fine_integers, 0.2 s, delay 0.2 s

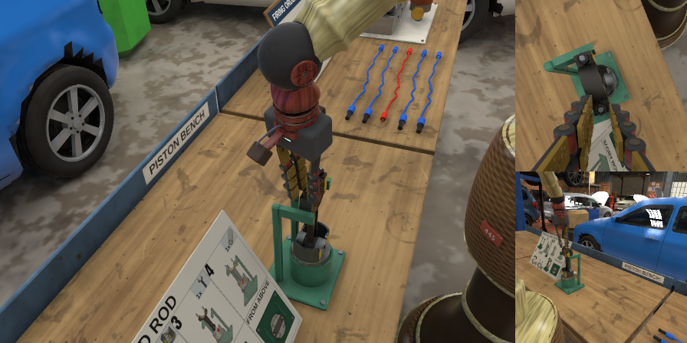R 624 -46 291, -14 -14 -98, -48 87 -5, 21. Base. Camera 845 473 814, -20 -73 -65, -95 30 -5
62399,-4558,29092,7356,-28708,1455,2053,0,0,0

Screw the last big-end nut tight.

62189,-4494,29229,15614,-25010,670,2055,-4,-3,-3
